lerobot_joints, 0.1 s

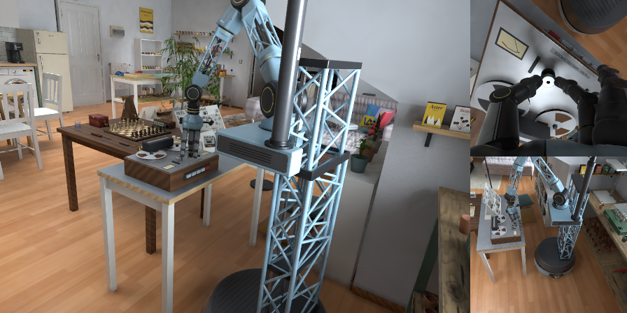R joints 29 39 29 128 -47 24 -89, 559 -31 150, 0 1 -100, -62 78 0, 21, tips 0 -24 175, 30 98 176, 0 20 178, -30 103 173. Torso joints 591. Base. Camera -507 1002 630, 57 -75 -33, -78 -63 8
{"j1.pos": 28.8, "j2.pos": 39.1, "j3.pos": 29.2, "j4.pos": 127.7, "j5.pos": -47.4, "j6.pos": 24.3, "j7.pos": -89.1, "grip.pos": 13, "thumb_x.pos": 0.0, "thumb_y.pos": -23.7, "thumb_z.pos": 175.5, "index_x.pos": 30.3, "index_y.pos": 97.7, "index_z.pos": 175.5, "middle_x.pos": 0.0, "middle_y.pos": 20.2, "middle_z.pos": 178.0, "ring_x.pos": -30.3, "ring_y.pos": 103.2, "ring_z.pos": 173.3, "t1.pos": 591.5, "forward.pos": 0.0, "left.pos": 0.0, "turn_left.pos": 0.0}

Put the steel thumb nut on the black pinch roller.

{"j1.pos": 27.5, "j2.pos": 38.8, "j3.pos": 27.7, "j4.pos": 127.7, "j5.pos": -45.9, "j6.pos": 23.5, "j7.pos": -84.8, "grip.pos": 4, "thumb_x.pos": 0.0, "thumb_y.pos": -12.6, "thumb_z.pos": 171.7, "index_x.pos": 30.3, "index_y.pos": 97.3, "index_z.pos": 175.7, "middle_x.pos": 0.0, "middle_y.pos": 2.5, "middle_z.pos": 171.5, "ring_x.pos": -30.3, "ring_y.pos": 108.1, "ring_z.pos": 169.9, "t1.pos": 591.4, "forward.pos": 0.0, "left.pos": 0.0, "turn_left.pos": 0.0}
